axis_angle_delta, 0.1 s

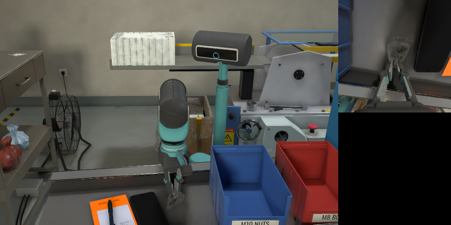R 430 360 15, 0 0 -100, 91 -41 0, 11. Camera 989 896 576, -66 -65 -39, -70 71 0

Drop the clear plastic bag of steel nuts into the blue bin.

position: 0.0 0.0 0.6; rotation: 0.69 -0.73 0.00 0.5; gripper: 0.6
